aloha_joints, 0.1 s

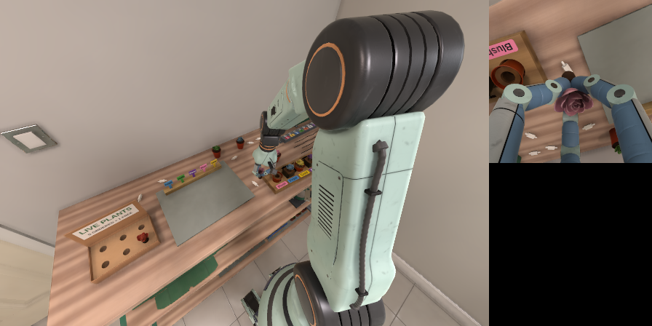R joints 23 12 118 11 42 -71, 381 -143 997, 6 6 -100, 76 65 8, 4, tips 0 -9 145, 8 4 146, -10 6 146. Torso joints 283. Base. Head -33 46. Camera 39 166 1534, 58 -38 -72, -55 -84 0
[0.401, 0.202, 2.061, 0.190, 0.735, -1.241, 0.03, 0.000, -0.009, 0.145, 0.008, 0.004, 0.146, -0.010, 0.006, 0.146, 0.283, 0.000, 0.000, 0.000, -0.582, 0.807]

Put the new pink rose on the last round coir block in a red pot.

[0.510, 0.254, 1.990, 0.194, 0.773, -1.383, 0.00, 0.000, -0.008, 0.145, 0.003, 0.003, 0.144, -0.006, 0.005, 0.144, 0.283, 0.000, 0.000, 0.000, -0.581, 0.807]
